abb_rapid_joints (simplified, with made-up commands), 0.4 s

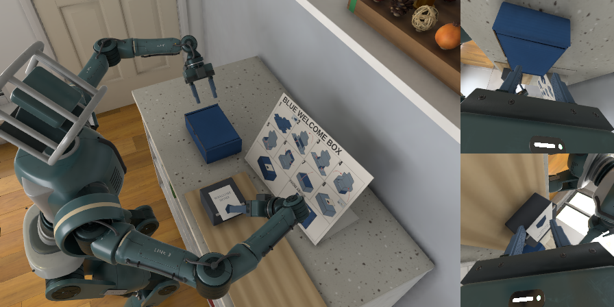R joints 86 47 -93 69 141 -100 127, 451 -223 96, -51 62 -60, -77 -2 64, 50. L joints 97 56 -97 75 -46 76 -77, 535 260 139, 3 -67 -75, 100 1 3, 60. Torso joints 259. Base. Camera 174 -761 1093, 26 58 -77, 91 -41 0
T_ROB_R: MoveAbsJ [86.0,47.4,-93.5,69.4,140.5,-99.8,126.7], v10, fine, tool0;
T_ROB_R: g_MoveTo 49.7;
T_ROB_L: MoveAbsJ [97.0,56.1,-97.1,74.9,-46.0,76.0,-76.5], v10, fine, tool0;
T_ROB_L: g_MoveTo 59.6;
Set_torso [258.5];
Set_base [0.0,0.0,0.0];

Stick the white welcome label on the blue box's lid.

T_ROB_R: MoveAbsJ [85.9,47.7,-93.4,69.8,140.6,-99.3,127.1], v10, fine, tool0;
T_ROB_R: g_MoveTo 9.7;
T_ROB_L: MoveAbsJ [97.9,54.0,-97.4,72.5,-48.5,80.6,-81.2], v30, fine, tool0;
